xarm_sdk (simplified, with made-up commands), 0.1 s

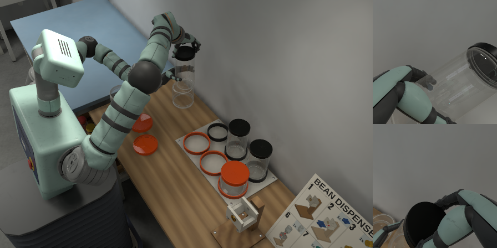R 601 59 369, 1 20 -98, 100 -8 -1, 79, tips 12 -7 104, 18 85 105, 3 84 105. L 602 53 266, 37 -87 33, -92 -39 2, 71, tips 12 3 105, 17 -82 105, 3 -79 107. Base. Camera 7 -872 1173, 37 57 -74, 84 -54 0
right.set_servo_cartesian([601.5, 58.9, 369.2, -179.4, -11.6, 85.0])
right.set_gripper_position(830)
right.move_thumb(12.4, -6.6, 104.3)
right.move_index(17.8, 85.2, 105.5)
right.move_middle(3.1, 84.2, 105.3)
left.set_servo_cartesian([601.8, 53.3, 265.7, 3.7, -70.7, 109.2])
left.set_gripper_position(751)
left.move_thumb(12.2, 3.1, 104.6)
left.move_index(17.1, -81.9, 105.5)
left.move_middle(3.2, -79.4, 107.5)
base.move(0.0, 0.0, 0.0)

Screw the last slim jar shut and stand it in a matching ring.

right.set_servo_cartesian([601.6, 59.2, 369.8, -179.6, -11.6, 84.9])
right.set_gripper_position(667)
right.move_thumb(15.8, 44.0, 100.4)
right.move_index(16.5, 54.7, 107.3)
right.move_middle(3.4, 63.7, 103.3)
left.set_servo_cartesian([601.3, 53.3, 265.5, 2.4, -70.9, 110.6])
left.set_gripper_position(636)
left.move_thumb(12.2, 1.2, 105.1)
left.move_index(17.1, -80.5, 106.4)
left.move_middle(3.2, -78.5, 107.5)
base.move(0.1, -0.1, 0.0)
